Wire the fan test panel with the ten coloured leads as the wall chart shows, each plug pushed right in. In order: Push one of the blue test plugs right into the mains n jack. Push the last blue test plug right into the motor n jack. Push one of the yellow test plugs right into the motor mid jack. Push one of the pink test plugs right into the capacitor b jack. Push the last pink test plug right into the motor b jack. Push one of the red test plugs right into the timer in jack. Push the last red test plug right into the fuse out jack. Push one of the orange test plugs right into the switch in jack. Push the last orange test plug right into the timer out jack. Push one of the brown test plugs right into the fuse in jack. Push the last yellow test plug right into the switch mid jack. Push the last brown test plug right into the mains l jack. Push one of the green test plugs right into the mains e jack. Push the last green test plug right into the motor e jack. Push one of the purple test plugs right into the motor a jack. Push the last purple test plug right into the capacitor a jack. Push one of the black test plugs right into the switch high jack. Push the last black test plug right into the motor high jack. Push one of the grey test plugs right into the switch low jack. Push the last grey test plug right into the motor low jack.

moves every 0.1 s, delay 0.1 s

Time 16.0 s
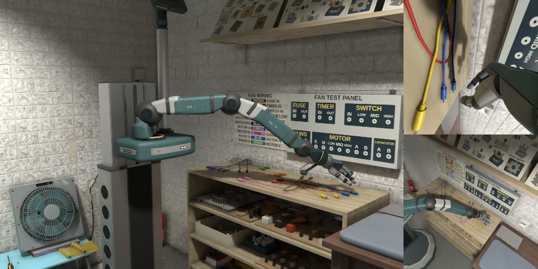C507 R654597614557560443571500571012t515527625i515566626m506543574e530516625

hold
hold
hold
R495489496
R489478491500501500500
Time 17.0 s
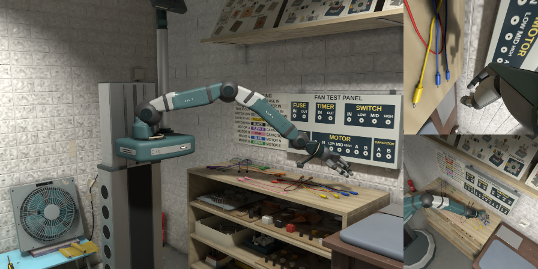C507 R647585608556559441573500568012t515527625i515566626m506543574e527500622

R498496495
hold
hold
hold
hold
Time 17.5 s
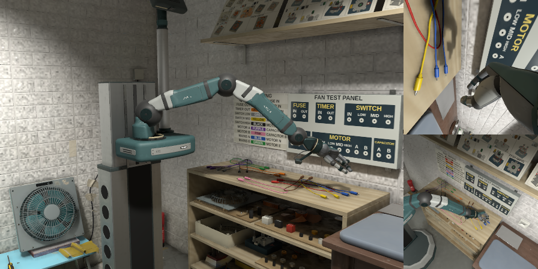C507 R645582605555559440574500567012t515527625i515566626m506543574e526496621

B497500497
B489500490
B482500484
B484500486
hold
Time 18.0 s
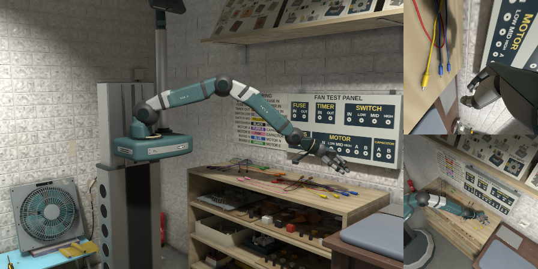C507 R640582603553559439576500565012t515527625i515566626m506543574e522496622

hold
hold
hold
hold
hold
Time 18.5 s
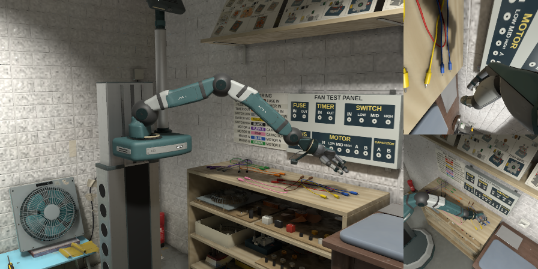C507 R640582602553559438576500565012t515527625i515566626m506543574e521496622

hold
hold
hold
B507500505
B516500512
B520500516
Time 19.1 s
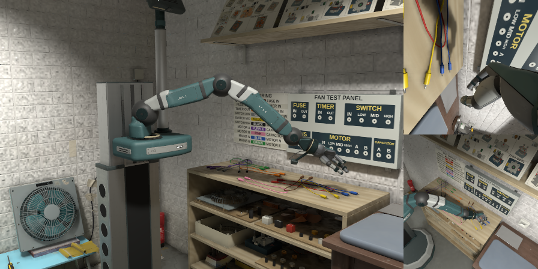C507 R640581603553558439576500565012t515527625i515566626m506543574e522496622

B513500512
hold
hold
hold
hold
